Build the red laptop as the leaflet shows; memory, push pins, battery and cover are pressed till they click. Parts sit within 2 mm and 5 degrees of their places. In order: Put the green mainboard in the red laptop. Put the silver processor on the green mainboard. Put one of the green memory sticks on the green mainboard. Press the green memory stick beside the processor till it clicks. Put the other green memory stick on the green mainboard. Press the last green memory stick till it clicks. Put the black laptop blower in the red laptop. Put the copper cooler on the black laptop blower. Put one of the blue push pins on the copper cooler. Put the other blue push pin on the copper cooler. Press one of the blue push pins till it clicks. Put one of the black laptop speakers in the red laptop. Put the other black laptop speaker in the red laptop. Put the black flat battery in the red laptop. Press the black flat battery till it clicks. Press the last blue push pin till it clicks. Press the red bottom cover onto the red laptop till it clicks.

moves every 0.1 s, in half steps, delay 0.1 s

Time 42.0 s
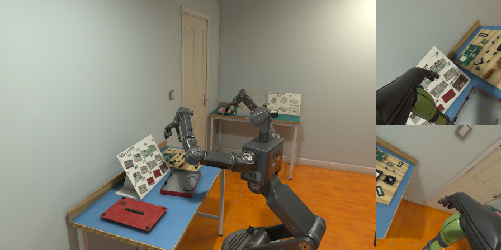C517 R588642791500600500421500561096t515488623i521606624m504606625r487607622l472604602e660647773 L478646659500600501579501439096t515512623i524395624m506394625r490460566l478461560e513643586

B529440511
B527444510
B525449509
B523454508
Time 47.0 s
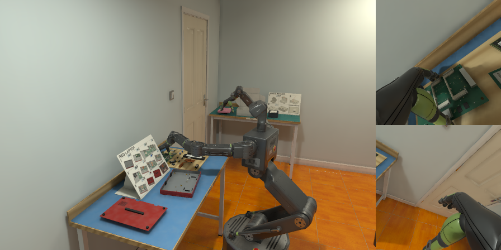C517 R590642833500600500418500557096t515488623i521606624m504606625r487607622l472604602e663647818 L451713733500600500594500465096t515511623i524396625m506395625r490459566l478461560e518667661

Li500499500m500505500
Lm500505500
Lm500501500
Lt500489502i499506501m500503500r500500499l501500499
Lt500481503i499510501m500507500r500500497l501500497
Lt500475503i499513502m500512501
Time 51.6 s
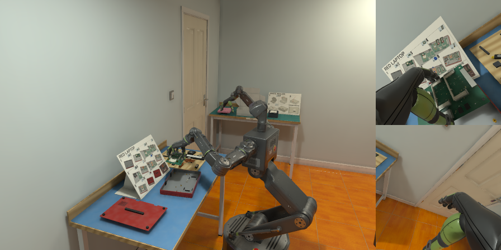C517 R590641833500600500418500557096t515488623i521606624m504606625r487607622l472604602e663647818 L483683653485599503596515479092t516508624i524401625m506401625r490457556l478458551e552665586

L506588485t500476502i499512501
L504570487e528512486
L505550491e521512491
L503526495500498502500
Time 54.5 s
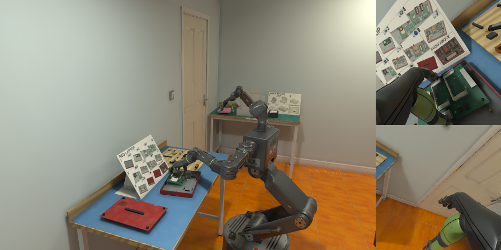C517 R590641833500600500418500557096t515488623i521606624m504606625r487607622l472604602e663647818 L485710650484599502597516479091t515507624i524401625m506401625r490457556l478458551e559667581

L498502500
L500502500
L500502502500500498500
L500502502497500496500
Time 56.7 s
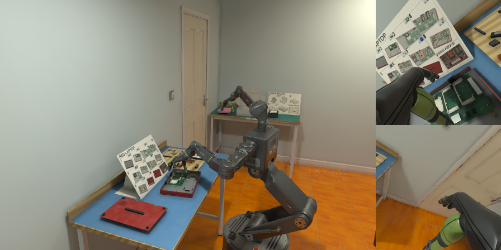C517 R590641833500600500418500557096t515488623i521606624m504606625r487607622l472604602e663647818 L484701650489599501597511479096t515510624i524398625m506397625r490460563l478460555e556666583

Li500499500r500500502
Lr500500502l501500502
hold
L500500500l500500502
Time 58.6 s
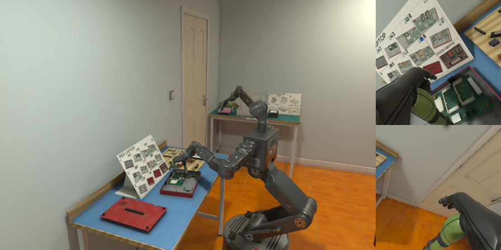C517 R590641833500600500418500557096t515488623i521606624m504606625r487607622l472604602e663647818 L484701650489599501597511479072t515512623i515394624m506456574r490460566l478461559e556666583

L500492524500502500500t500484501i499512502
L495486547500504498500t500485499i499512501
L491482574500506498500t500490494i500505499
L487484591500508498500t500490488
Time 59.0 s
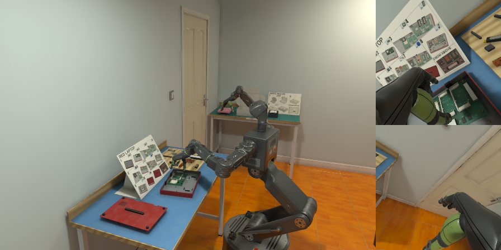C517 R590641833500600500418500557096t515488623i521606624m504606625r487607622l472604602e663647818 L483700657490599501597510477049t515496624i514409627m506456574r490460566l478461559e552666585

L487486603500508498500t501489484i500505490
L486490607500508498500t501489487i500509485e430474573
L486492609500508500500t501488493i501510483e434476575
L488492607500508500500i502510489e441476580
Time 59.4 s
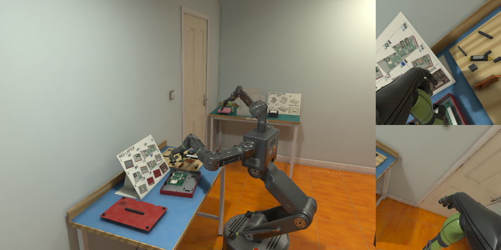C517 R590641833500600500418500557096t515488623i521606624m504606625r487607622l472604602e663647818 L480697682491600501595509471028t516481607i515420612m506456574r490460566l478461559e534660603

L490498607500508498500t501496500i502510496e446482585
L486496607502508498500i501503499
L488500607502508498500i500504500
L488502605500508500500i500502500
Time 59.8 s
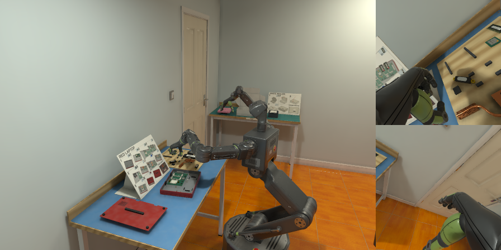C517 R590642833500600500418500557096t515488623i521606624m504606625r487607622l472604602e663647818 L477697702493600502594507466020t517477607i517427608m506456574r490460566l478461559e525658617

L488502605500508500500t500499499
L488504607502510498500i500502499
L488506607502510498500t500495498i501505498m500500498r500500498l501500499
L488510605500508500500t499500500i500501500m501500500r500501500l501500500e491496602
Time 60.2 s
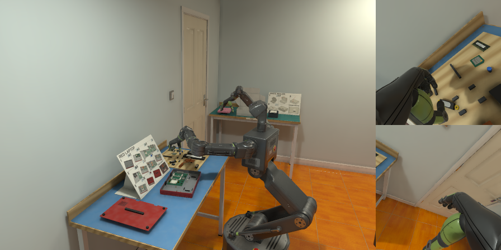C517 R590642833500600500418500557096t515488623i521606624m504606625r487607622l472604602e663647818 L474698726495600502591505460018t517476606i517430607m506456574r490460566l478461559e519657638

L488512605500508500500t500501501i500499501m500500501r500501500
L487516601500508500500t500502501m500500501r500500501
L488522595500508500500
L490524584502508500500
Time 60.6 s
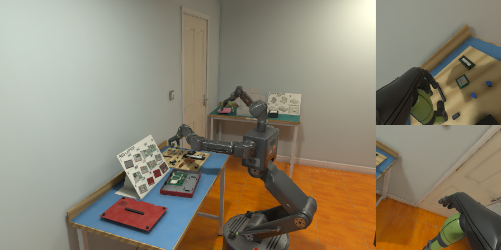C517 R590642833500600500418500557096t515488623i521606624m504606625r487607622l472604602e663647818 L471702751496600501588504454018t517476606i517430608m506456574r490460566l479461559e519658666

L491524564
L492522544500504500500
L497512521
hold
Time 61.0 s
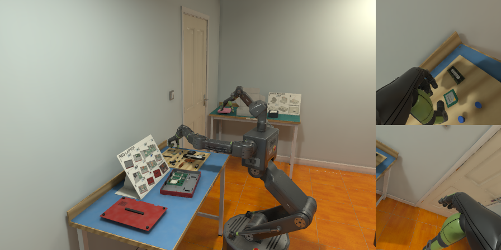C517 R590642833500600500418500557096t515488623i521606624m504606625r487607622l472604602e663647818 L469707762497600501587503450018t517476606i517430608m506456574r490460566l479461559e522661679

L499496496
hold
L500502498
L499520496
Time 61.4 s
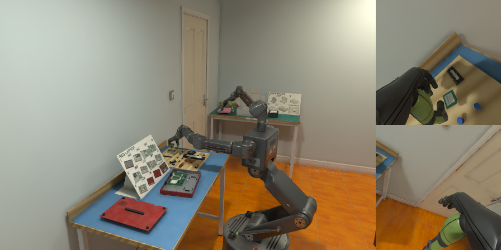C517 R590641833500600500418500557096t515488623i521606624m504606625r487607622l472604602e663647818 L469707762497600501587503451018t517476606i517430608m506456574r490460566l479461559e522661678

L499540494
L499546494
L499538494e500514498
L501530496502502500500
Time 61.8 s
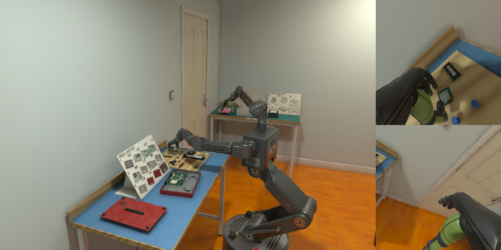C517 R590642833500600500418500557096t515488623i521606624m504606625r487607622l472604602e663647818 L469716761497600501587503451018t517476606i517430608m506456574r490460566l479461559e522665678

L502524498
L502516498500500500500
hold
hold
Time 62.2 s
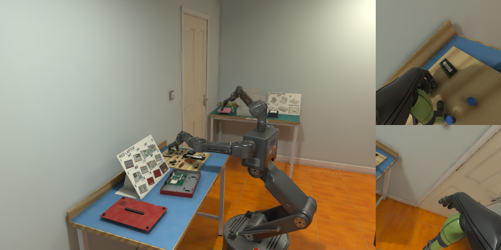C517 R590642833500600500418500557096t515488623i521606624m504606625r487607622l472604602e663647818 L469720761497600502587503450018t517476606i517430608m506456574r490460566l479461559e522667678

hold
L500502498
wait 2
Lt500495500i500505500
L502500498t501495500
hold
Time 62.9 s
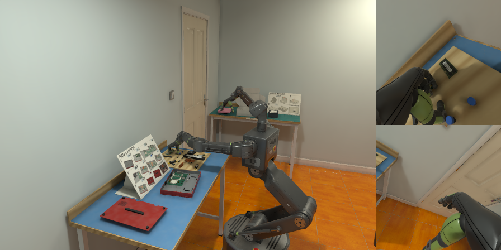C517 R590642833500600500418500557096t515488623i521606624m504606625r487607622l472604602e663647818 L469720761497600502587503450014t517474606i517433608m506456574r490460566l479461559e522667678

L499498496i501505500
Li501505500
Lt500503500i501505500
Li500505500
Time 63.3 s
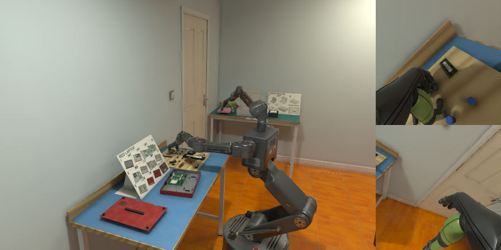C517 R590642833500600500418500557096t515488623i521606624m504606625r487607622l472604602e663647818 L469720761497600501587503450009t518471606i518438608m506457574r490460566l479461559e522667678

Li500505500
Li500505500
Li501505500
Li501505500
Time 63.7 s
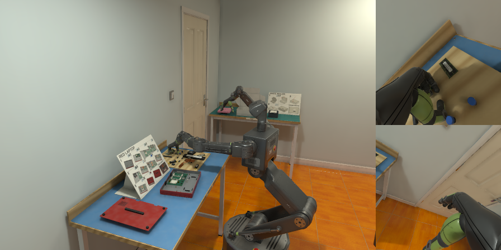C517 R590642833500600500418500557096t515488623i521606624m504606625r487607622l472604602e663647818 L469720761497600501587503450009t517475606i519444608m506457574r490460566l479461559e522667678

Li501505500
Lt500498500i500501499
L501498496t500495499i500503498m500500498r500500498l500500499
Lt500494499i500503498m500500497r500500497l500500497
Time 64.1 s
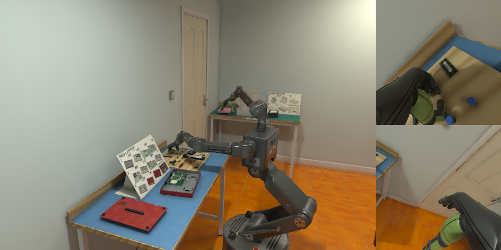C517 R590642833500600500418500557096t515488623i521606624m504606625r487607622l472604602e663647818 L469720761497600501587503450007t517474606i519447607m506457574r490460566l479461559e522667678

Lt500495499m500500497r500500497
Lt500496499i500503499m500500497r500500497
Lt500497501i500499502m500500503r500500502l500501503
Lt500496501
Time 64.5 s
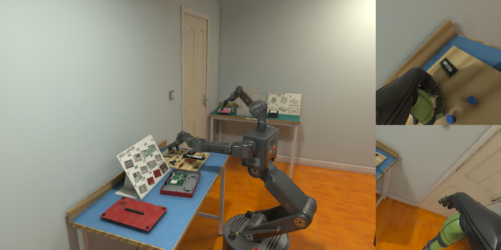C517 R590642833500600500418500557096t515488623i521606624m504606625r487607622l472604602e663647818 L469720761497600501587503450000t518467605i520451606m506457571r490460563l479461557e522667677

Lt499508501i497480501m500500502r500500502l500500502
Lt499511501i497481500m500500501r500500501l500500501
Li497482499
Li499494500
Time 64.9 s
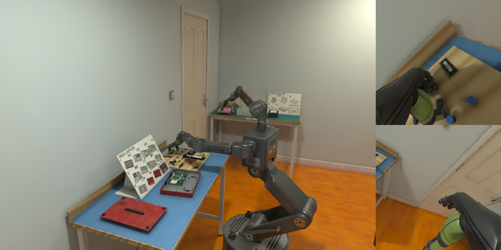C517 R590642833500600500418500557096t515488623i521606624m504606625r487607622l472604602e663647818 L469720761497600502587503450016t517475607i517431607m506457574r490460566l478461559e522667677

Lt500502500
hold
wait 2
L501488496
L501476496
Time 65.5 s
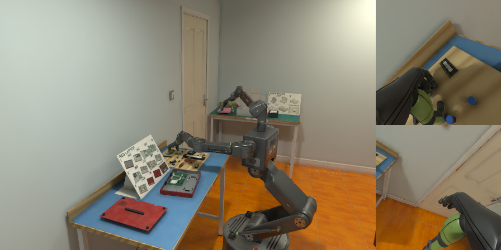C517 R590642833500600500418500557096t515488623i521606624m504606625r487607622l472604602e663647818 L469719761497600501587503450018t517477606i517430608m506457574r490460566l478461560e522667677

L500460498
L500452498
L500452498
L502458498
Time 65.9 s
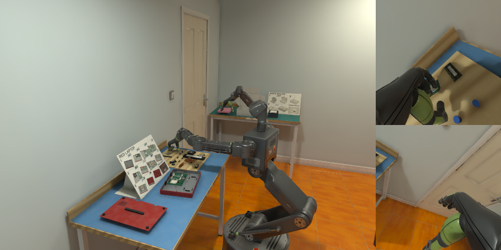C517 R590642833500600500418500557096t515488623i521606624m504606625r487607622l472604602e663647818 L469710761497600502587503450018t517477606i517430608m506457574r490460566l478461560e522663677

L502472498
hold
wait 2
Ri499500500m500493500r500499500
Ri497500500m500467494r500480501l501492504
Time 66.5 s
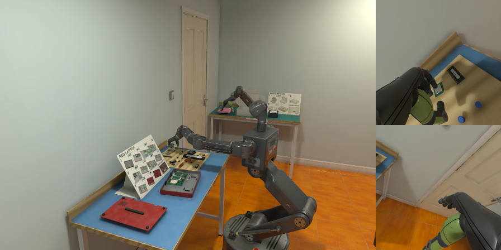C517 R590642833500600500418500557096t515488623i521606624m504606625r487607622l472604602e663647818 L469707761497600501587503450018t517477606i517430608m506457574r490460566l478461560e522661677

Ri495500500m501444473r501448487l503463506
Ri495500500m502448456r502437457l507439486
Rm501471460r502457447l507445457
Rr502485459l505472453
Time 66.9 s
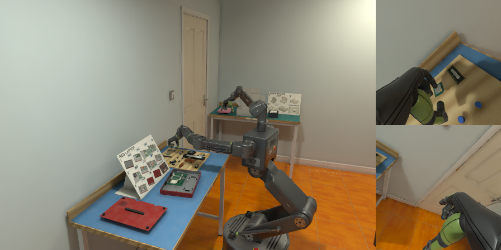C517 R590642833500600500418500557073t515488623i516605624m505547592r489545596l475553601e663647818 L469707761497600502587503450018t517477606i517430608m506457574r490460566l478461560e522661677

Rm501497492r501498486
Rm501499494r500500498l500500493
Rr500500498l500500498
Rr500500498l500500498
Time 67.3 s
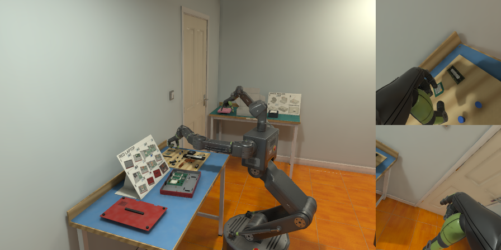C517 R590642833500600500418500557072t515488623i515605624m506543576r490540570l479538562e663647818 L469707761497600502587503450018t517477606i517430608m506457574r490460566l478461560e522661677

Rr500500498l500500498
Rt500512501i500484500r500500498l500501499 L501484494
Ri500483498 L502462488
Rt500513501i500485495 L503434481e500462484
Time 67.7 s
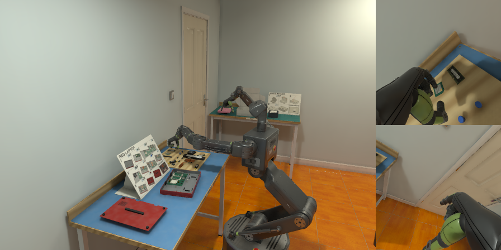C517 R590642833500600500418500557061t515494624i515596625m507543574r490540567l479539560e663647818 L469705760497600502587503450018t517477606i517430608m506457574r490460566l478461560e521660676

Rt500509497i501486483 L506414473
Rt500511491i501488486 L508402462
Rt501513483i501490490 L511400452
Rt501510485i501492497 L513404439
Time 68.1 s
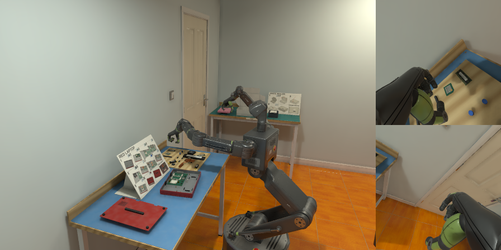C517 R590642833500600500418500557039t515507622i516578610m507543574r490540566l478539560e663647818 L470690756497600502587504450018t517477606i517430608m506457574r490460566l478461560e521652672

Rt501510490i501495499 L516410431500500498500
Rt499504499i500497499 L517418423e501462439
Rt500513497i502487495m500500498r500500498l501500498 L518424416498500498500
Rt500503499i500499500m499500500r500501500l501500500 L519432410
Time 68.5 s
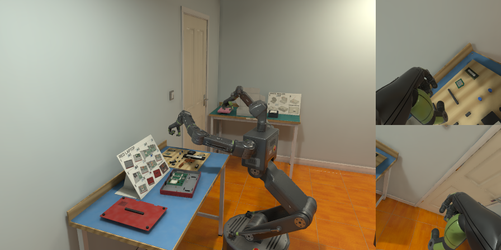C517 R590642833500600500418500557023t516519608i517571607m507543574r490540566l478539560e663647818 L474669739497600502587503450018t517477606i517430608m506457574r490460566l478461560e521642655

Rt501502499m500500501r500500501 L521438408
Rt501498500i499505502r500500501l500500501 L522446402500502498500
Ri499502501 L521452400
L523456397497500496500
